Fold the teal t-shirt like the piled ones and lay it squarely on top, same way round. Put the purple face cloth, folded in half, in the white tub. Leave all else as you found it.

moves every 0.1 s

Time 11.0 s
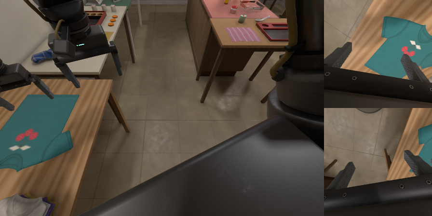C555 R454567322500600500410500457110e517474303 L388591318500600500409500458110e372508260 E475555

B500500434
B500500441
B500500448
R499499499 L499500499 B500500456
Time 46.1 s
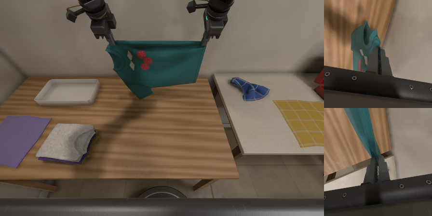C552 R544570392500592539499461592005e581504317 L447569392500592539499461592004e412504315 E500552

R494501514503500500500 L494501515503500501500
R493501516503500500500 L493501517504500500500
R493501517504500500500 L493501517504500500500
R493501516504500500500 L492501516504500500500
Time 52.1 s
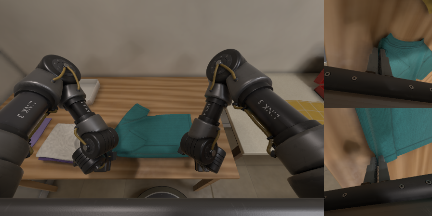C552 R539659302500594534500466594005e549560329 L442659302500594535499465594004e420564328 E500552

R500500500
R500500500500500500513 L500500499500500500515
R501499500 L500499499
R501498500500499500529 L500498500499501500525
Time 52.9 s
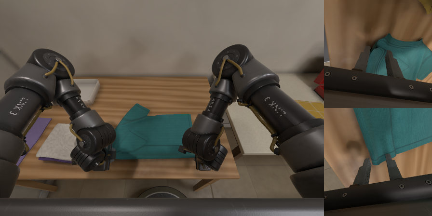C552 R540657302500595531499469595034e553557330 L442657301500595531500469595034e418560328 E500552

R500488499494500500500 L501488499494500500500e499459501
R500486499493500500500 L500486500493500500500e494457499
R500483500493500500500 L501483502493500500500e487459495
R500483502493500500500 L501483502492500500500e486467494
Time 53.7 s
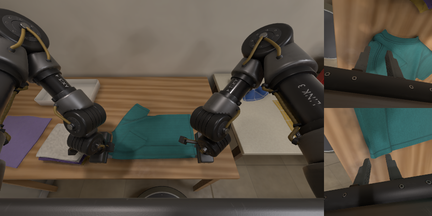C552 R540648302500598519499481598034e568545330 L442649302500598519500481598034e414537327 E500552

hold
hold
hold
R499494504498500500500 L499492504499500499500
R499489508497500501500 L500484509498500499500
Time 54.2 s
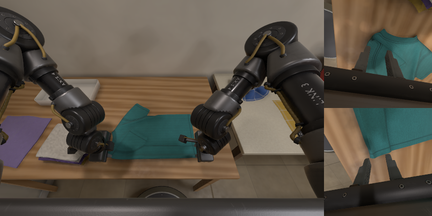C552 R539647303500598518499482598034e570544330 L442647303500598518500482598034e412536326 E500552

R499486511497500501500 L500482514497500500500e474482489
R501487513497500500500 L501486517496500500500e470490488
R500489516497500500500 L501490521496499500500e471496489
R499492518497500500500 L502493523497500500500e478502492
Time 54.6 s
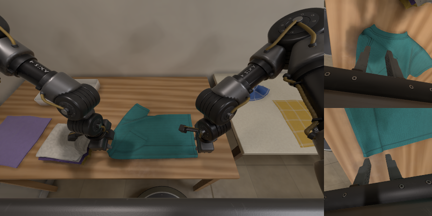C552 R539642310500599513499487599034e579537329 L442641311500599513499487599034e401530322 E500552

R500495519 L504495525497500500500e482507494
R500495521498500500500 L508495527498500500500e487512497
R500495523498500500500 L511495530498500500500e491516499
R500495525498500500500 L512496532498500500500e500511502
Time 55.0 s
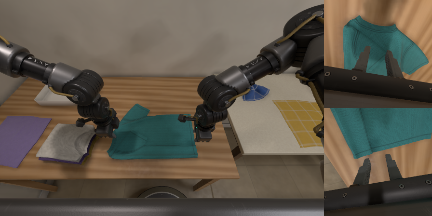C552 R539640319500599510499490599034e585535327 L446639323500600509499491600034e395535320 E500552

R500497526498500500500 L513497532498500500500e508504504
R499497527498500500500 L514497533498500500500
R500497528498500500500 L514498533498500500500
R499497528498500500500 L513499533498500500500
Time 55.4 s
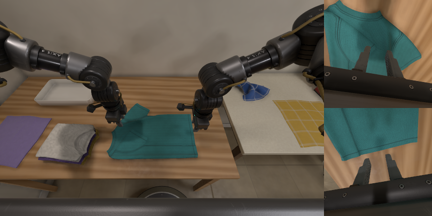C552 R539638330500600507499493600034e588533326 L451638337500600505499495600034e400536322 E500552

R499498527 L512501534
R499499526498500500500e496499501 L512502535499500500500
R499501525498500500500e496498501 L513504535498500500500
R499504525498500500500 L513505534
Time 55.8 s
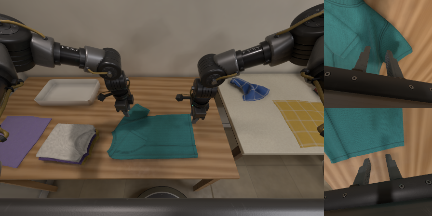C552 R538639341500600504499496600034e587533327 L456639352500600502499498600034e408537326 E500552

R499508525498500500500 L512507533499500500500
R499510524497500500500 L511507533499500500500e527507507
R498513522 L509509530e526508506
R499514520499500500500 L507509527500500500500
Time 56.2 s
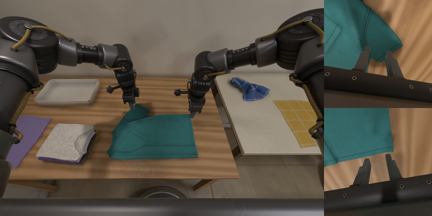C552 R538643351500600500499500600034e583537328 L461643365500600500499500600034e420541329 E500552

R500514516 L504510523
R499514513 L502510520
R499514511500501500500 L501514516
R500515510 L500517513
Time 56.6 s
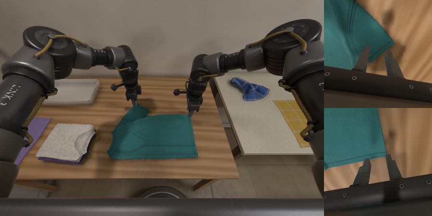C552 R538649357500600499500501600034e580543329 L462648373500600500500500600034e427547330 E500552

R500515508 L500519511500500500500
R500515506 L500518509e509522500
R500509503 L501512505
hold
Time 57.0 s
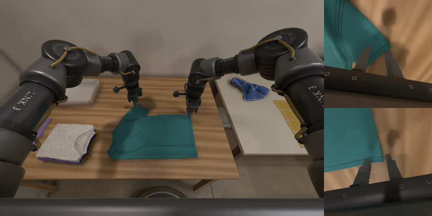C552 R538655359500600499500501600034e577547330 L462654376500600500499500600034e431555330 E500552

hold
hold
hold
hold
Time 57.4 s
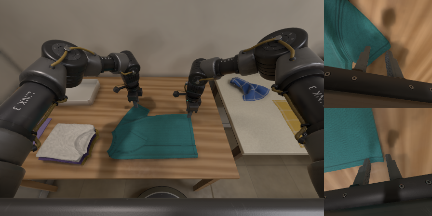C552 R538654359500600500500500600034e577547330 L462654376500600500499500600034e431555330 E500552

R500503498500499500500 L498503501
R501509494 L497509501
R501513493 L497514501
R500514496 L498515501
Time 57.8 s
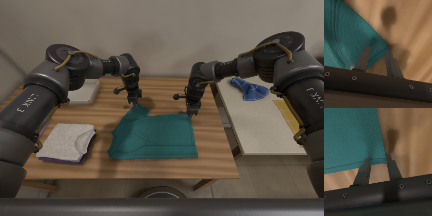C552 R538658357500600500499500600034e578549330 L461658377500600500499500600034e432557330 E500552

R500512499 L499513501
R500509499 L500510500
R500505500 L500506500
L500504499
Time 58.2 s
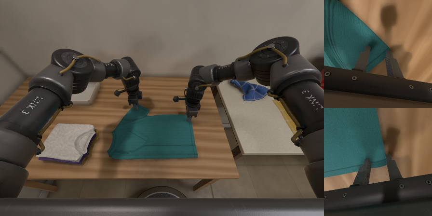C552 R538661357500600500499500600034e577552330 L461661377500600500499500600034e433561330 E500552

R499503500
L500503500
hold
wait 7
R500503500500500501493 L500504499499500500492
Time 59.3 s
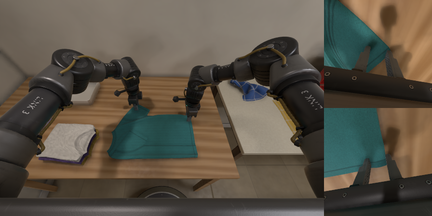C552 R538662357500600500499500600034e577553330 L461661377500600500500500600034e433561330 E500552

hold
L500503499
hold
hold
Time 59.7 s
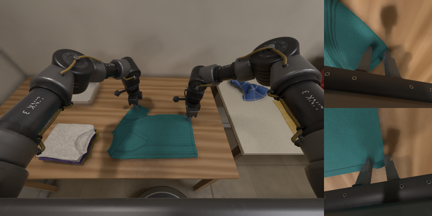C552 R538662357499600499499501600027e577553330 L461661377500600500500500600027e434561330 E500552

hold
R500503501501500500494 L500504500500500500494
hold
R500502501500500500500 L500503500
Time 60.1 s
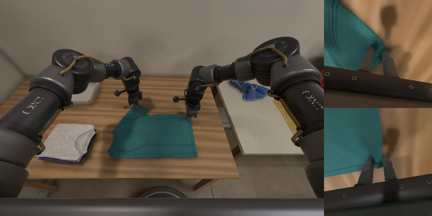C552 R538662357499600500499500600021e577553331 L461661377500600500500500600021e433561331 E500552

R500503501
R500503501500500500493 L500504500500500500494
hold
L499503500
hold
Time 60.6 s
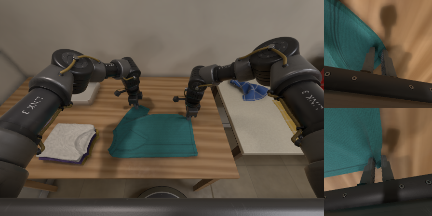C552 R538662357499600500499500600015e577553330 L461661377500600501500499600016e433561330 E500552

R500503501500500500495 L499503500499500500494
hold
L500504500
hold
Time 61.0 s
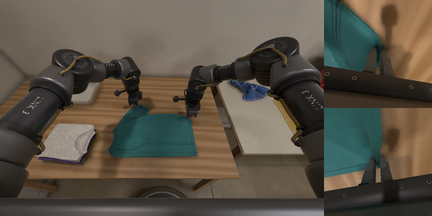C552 R538661357499600500499500600011e577553330 L461661377500600500500500600009e434561330 E500552

R500503501500500500495 L500504500500500501495
R500503501500500500495 L500504500500500501495
hold
hold
L499503500
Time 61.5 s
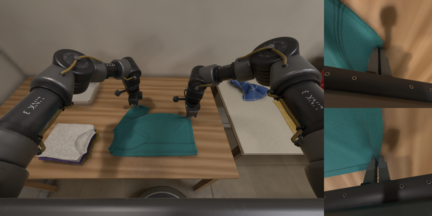C552 R538661357499600500499500600005e577553330 L461661377500600500500500600003e434561330 E500552

R501503500500500500490
L500504500
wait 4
L499503500
hold
hold
L500504500
hold
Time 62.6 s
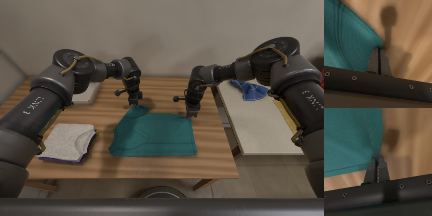C552 R538661357499600500499500600004e578553330 L461661377500600500500500600003e434561330 E500552

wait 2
R500504501
hold
R500503500 L499503500
hold
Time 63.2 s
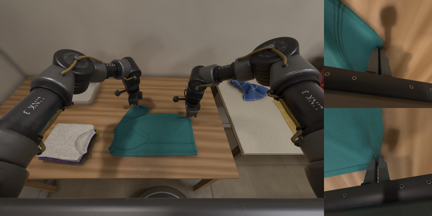C552 R538661357499600500499500600004e577553331 L461661377500600500500500600003e434561330 E500552

L500504500
hold
hold
hold
hold
hold
hold
hold
hold
hold
hold
hold
hold
L499503500
hold
L500504500
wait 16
R500500500501500499500 L499497499500499499500
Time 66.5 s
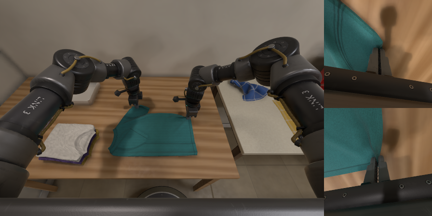C552 R538661357499600500499500600004e577553330 L461661377500600500500500600003e434561330 E500552

R500497500e504502499 L500491497501499499500
R500495499502500500500e509503499 L499487497
R501494498502500500500e507500500 L500484495502500500500
R501493498503500500500e506497500 L500482494503500500500
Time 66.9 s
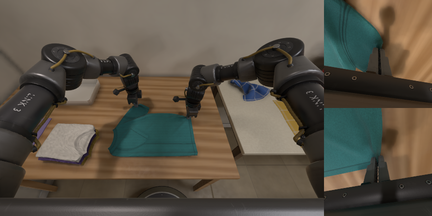C552 R538660356500600502499498600004e580553329 L461657375500600502499498600003e429556330 E500552

R500492498503500500500 L500481492503500500500
R500492498504500500500 L499480491503500500500
R500491497504500500500 L500480489503500500500
R500491496504500500500 L501479487503500500500
